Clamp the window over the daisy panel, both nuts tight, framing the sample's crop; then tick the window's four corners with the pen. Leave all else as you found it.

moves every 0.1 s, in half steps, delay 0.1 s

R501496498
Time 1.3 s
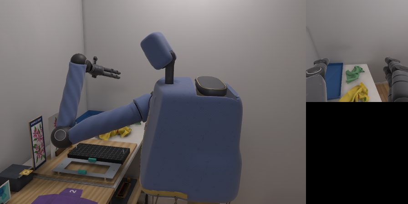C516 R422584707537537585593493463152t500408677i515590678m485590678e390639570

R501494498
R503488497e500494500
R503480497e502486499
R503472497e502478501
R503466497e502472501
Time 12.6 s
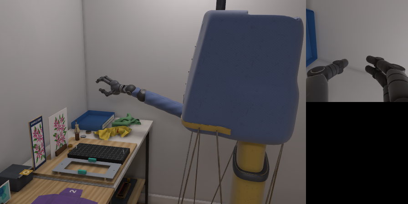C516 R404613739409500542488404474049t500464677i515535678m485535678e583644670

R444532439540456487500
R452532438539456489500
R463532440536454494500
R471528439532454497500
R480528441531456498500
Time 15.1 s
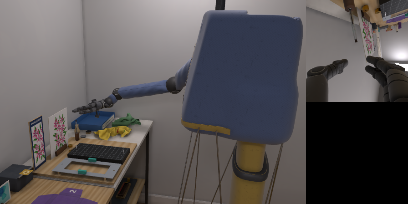C516 R380641679436500423574474438049t500464677i515535678m485535678e540599710

R484506465511490509500
R487506466511490509500
R490508470513490509500
R491506474513490509500
R492506477510492508500
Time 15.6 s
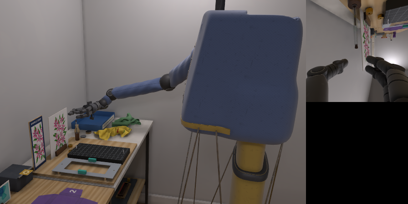C516 R376645670444503417583490444049t500464677i515535678m485535678e529594708

R496506478510492508500
R497504482510492508500
R499502488510494506500
R499500490507494504500
hold
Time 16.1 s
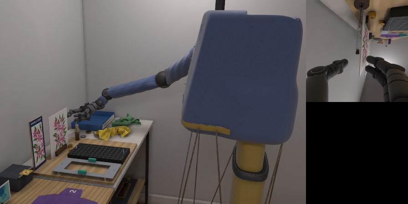C516 R374647666450507414587501450049t500464677i515535678m485535678e522589708

hold
R503498497
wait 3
R503496495
R504494493
hold
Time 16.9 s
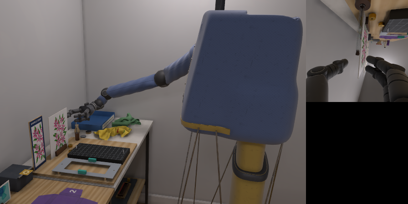C516 R374647665452508413587502452049t500464677i515535678m485535678e521588708

hold
R497496480t500502500i500499500m500499500
R490496463501498502500t500505500i500495500m500495500
R489496453
R489496453500498500500i500495500m500495500
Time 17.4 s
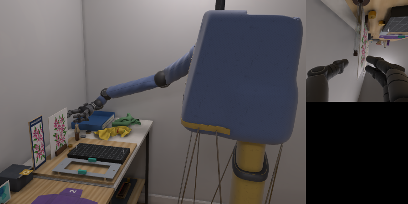C516 R373647661452508413588503452046t500465677i515534678m485534678e520589707

R491498453t500507498i500495499m500495499
R492496455t500501500i500499500m500499500
R493496460
R495496466
R498498478
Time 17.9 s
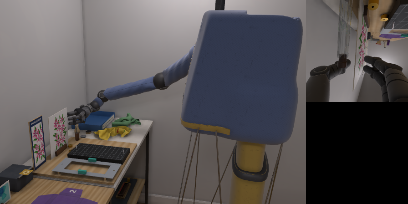C516 R370647649453508412588503453036t500470676i515529678m485529678e519592704

hold
hold
hold
Rt500515501i500487500m500487500
Ri500480494m500480494
Rt500516500i500480493m500480493
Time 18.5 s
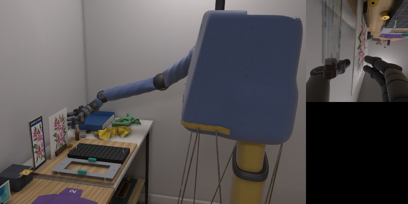C516 R370647647453508412588503453032t500472677i515527678m485527678e519593703

Rt500508499i500480492m500480492
Ri500484494m500484494
Rt500503499i500485494m500485494
Rt500508498i500484492m500484492
Rt500513495i500483490m500483490
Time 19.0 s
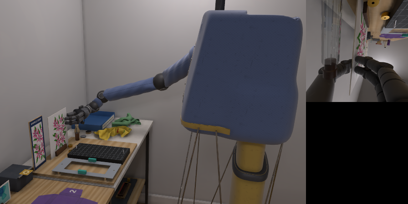C516 R370647647453508412588503453000t500483678i515503671m485503670e519593703

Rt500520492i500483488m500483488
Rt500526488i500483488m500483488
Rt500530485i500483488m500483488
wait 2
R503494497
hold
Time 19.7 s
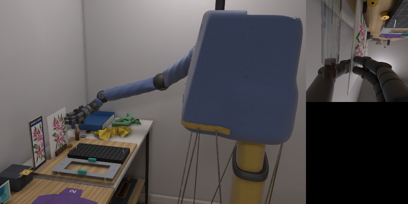C516 R370647647453508412588502453000t500481679i515499669m485498668e519593703

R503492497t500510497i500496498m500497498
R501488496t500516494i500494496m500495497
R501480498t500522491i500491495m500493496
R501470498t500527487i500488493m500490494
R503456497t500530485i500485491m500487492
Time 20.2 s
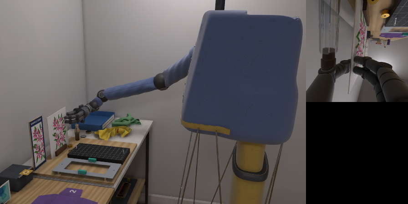C516 R370645647453508412588502453000t500481679i515500669m485499669e520592704

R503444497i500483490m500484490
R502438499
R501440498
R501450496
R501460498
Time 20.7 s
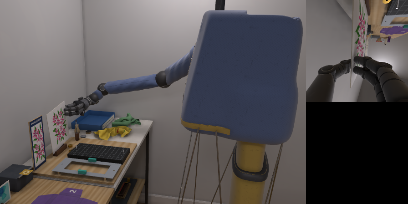C516 R370632647453509412588502453000t500482679i515500669m485500669e523589708

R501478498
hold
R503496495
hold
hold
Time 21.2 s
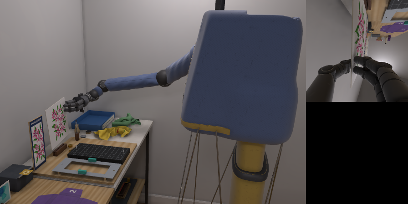C516 R370627647453508412588503453000t500482679i515500669m485500669e524588710

R508496500493500489500
R517496502488500478500
R526496503483500467500
R532498504478500458500e511518493
R542506503478502450500
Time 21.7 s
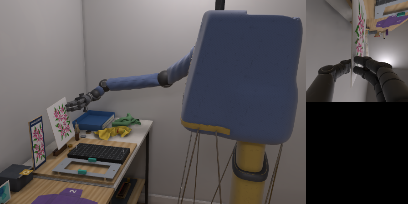C516 R373627648454508412587485453000t500482679i515500669m485500669e526589710

R553514498480502448500
R565522495485502446500
R575532492489502445500
R576538492491502444500
R576540492491500444500
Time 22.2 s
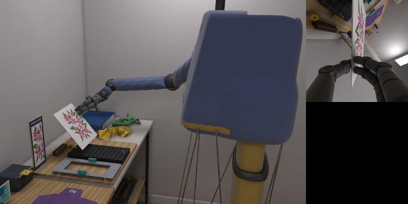C516 R391634648458518411562434457000t500482679i515500669m485500669e538595712

R574540490491500444500
R574546490491500444500
R566558490491502444500
R556576491492502446500
R541580491494500454500
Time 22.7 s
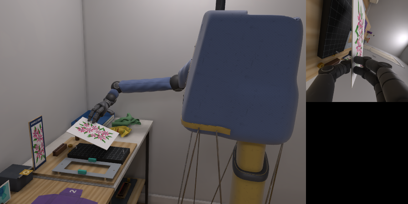C516 R410649646469531410518409463000t500482679i515499669m485500669e547596714

R529576492496500462500
R517560493497502472500
R513540494497500482500
R509518495499500490500
hold
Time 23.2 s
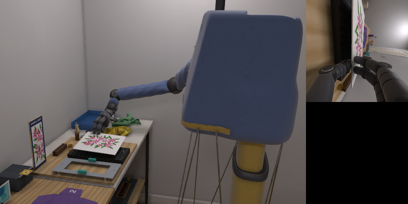C516 R416666645477534409492406467000t500482679i515499669m485500669e543600710

hold
hold
R498508499502498499500
R497518497
R496522495501498498500
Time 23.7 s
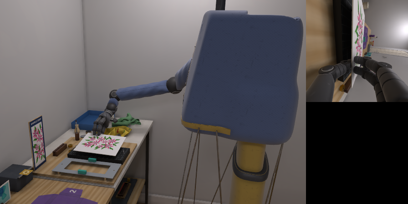C516 R416668645478536409491407466000t500482679i515499669m485500669e542600710

R497522497501498498500
R497520497503498497500
R499520496508498498500
R501520496512500497500
R501520496514500496500
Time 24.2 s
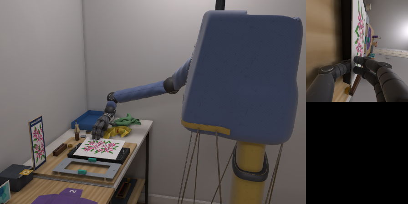C516 R415675645480540410490408462000t500482679i515499669m485500669e537600708

R501518496514500496500t500508497i500496498m500495498
R501516496514500496500t500514495i500493496m500492496
R501510496t500520491i500490494m500489494
Rt500527488i500488493m500486493
Rt500530486i500485491m500485492
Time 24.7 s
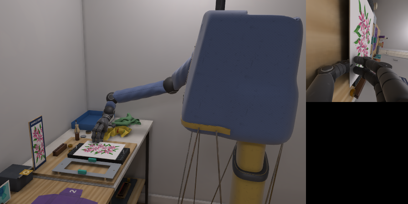C516 R415680644481547414488412454000t500480679i515499669m485500669e536599708

R501498498504500499500i500484490
hold
hold
R503500495
R504500493
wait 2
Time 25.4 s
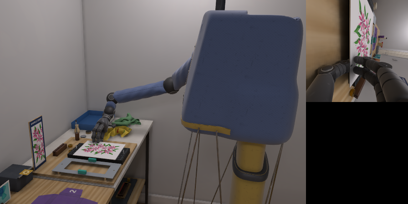C516 R415680644480547414488412455000t500480679i515500669m485500669e536600708

hold
R503502497t500504498i500498499m500498499
Rt500499500i500499500m500499500
R503502497508500498500t500499500i500501500m500501500
R502502501510500497500t500498500i500503501m500503501
R507502517508500498500t500497499i500504500m500504500
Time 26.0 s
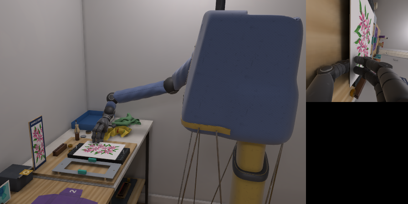C516 R415680644480548415488412453000t500478680i515501669m485501669e537600708

R510498537t500492499i500511503m500511503
R512488553t500492498i500522506m500522506
R513476555t500496498i500521507m500521507
R510452537i500512505m500512505
R506432509t500501499i500504502m500504502
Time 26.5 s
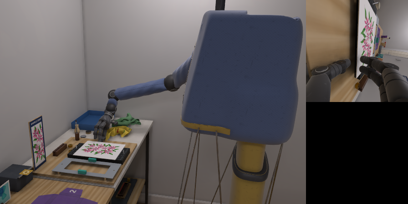C516 R418679655481551416487414451028t500470678i515521675m485521675e538595711

R502434479502500499500i500501501m500501501
R502448454504500499500t500501500i500501501
R500470423512498497500m500501501
R500488401520498497500
R500494384532500495500
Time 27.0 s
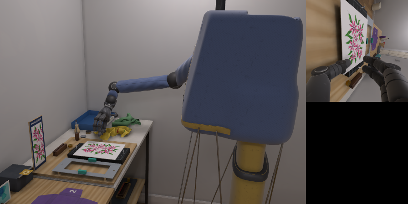C516 R418665648482555419486417446032t500472677i515526678m485526678e542592715

R500494378544500492500
R499492374551498490500
R499494374555498487500
R499494382553498488500
R500496392551498490500
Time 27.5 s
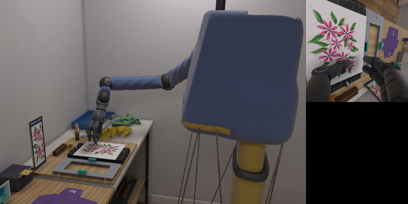C516 R418665616488584448481446418032t500472677i515526678m485527678e525593707

R501496404545498492500e366464425
R502496415535498492500e373436435
R502496423529498492500e376412440
R500496425527498493500e377404430
R500498415525500493500e380410410
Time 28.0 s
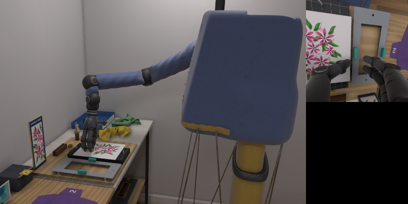C516 R418665592495598483480482404032t500472677i515526678m485527678e490580689

R500500402523500494500e386416392
R499504399517498495500e399422387
R494512396510498497500e417426392
R492518409504500499500e437440407
R492516432e458456431
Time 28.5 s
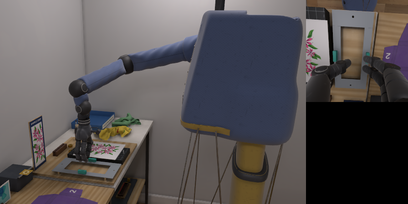C516 R417667567500600502480502402032t500472677i515526678m485527678e461557661

R495512460e477472461
R499504482
hold
hold
hold
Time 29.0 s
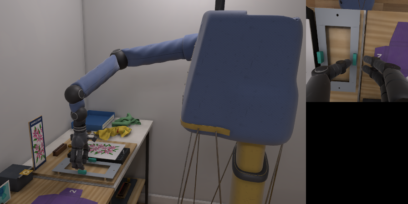C516 R415670557500600502480502402032t500472677i515526678m485527678e454550650

R502522506498500499500e499488502
R504544514496498499500e503494512
R503548510496498501500e507514511
R503542503
R500524500
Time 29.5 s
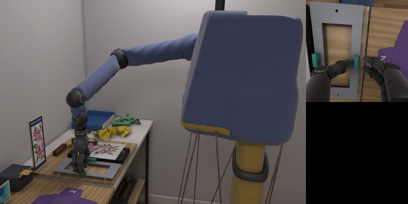C516 R415678559500600500481500402032t500472677i515526678m485527678e455550651

R501508498
hold
hold
Rt500505500i500496500m500495500
Ri500495500
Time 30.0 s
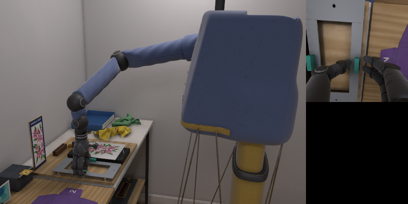C516 R415682560500600500481500402032t500472677i515526678m485527678e455552651

Rt500505500i500495500m500494500
Rt500499500i500495500m500494500
Ri500495500m500495500
Ri500495500m500494500
Ri500495500m500494500
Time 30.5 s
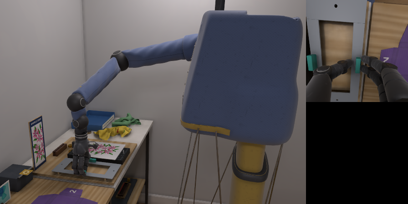C516 R415682560500600500481500402021t500475677i515519678m485519678e455552651

Ri500494500m500494500
Ri500494500m500500499
Rt500501499i500499499m500498499
Rt500513496i500492496m500490496
Rt500524491i500484492m500482493
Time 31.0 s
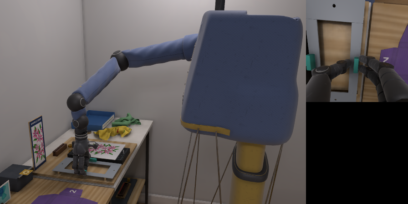C516 R415682560500600500481500402018t500473677i515514679m485514678e455552651

R501498498t500529486i500478489m500477489
Rt500526487
Rt500527487i500479490m500478489
Rm500478490
Ri500480491
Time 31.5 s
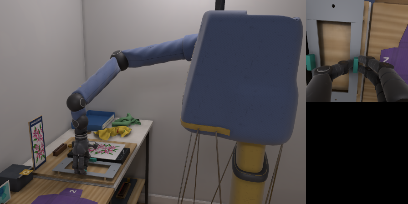C516 R415682560500600500481500402009t500479675i515511677m485511677e455552650

R501496498
R501480498
R502460499500500500500
R504442507
R505436517502500499500
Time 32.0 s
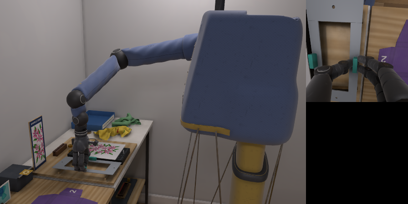C516 R416676560500600501481501402008t500479676i515509676m485509677e455549651

R510452543e511466539
R515474564e522476556
R516488583e532486570
R519498592e536490573
R519500594502500499500
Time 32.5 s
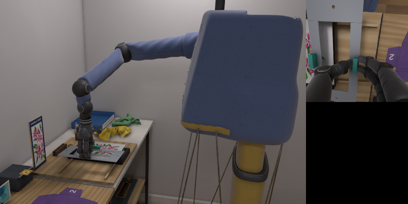C516 R419668577500600501481501402008t500479676i515509676m485509677e459541665

R519498592
R516498583
R515500569
R510506545
R507512525e509502512
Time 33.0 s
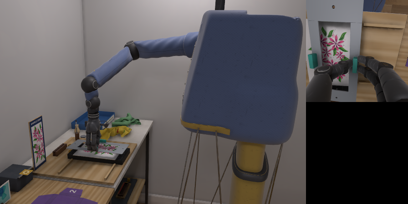C516 R423668598500600501481501402008t500479676i515509676m485509677e471540684

R502510508
hold
hold
hold
hold
hold
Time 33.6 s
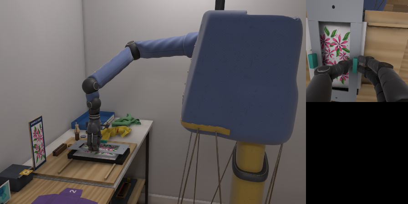C516 R424671602500600501481501402008t500479676i515509676m485509677e473540686

R502498493508500498500
R503500487514500498500
hold
R500496494
hold
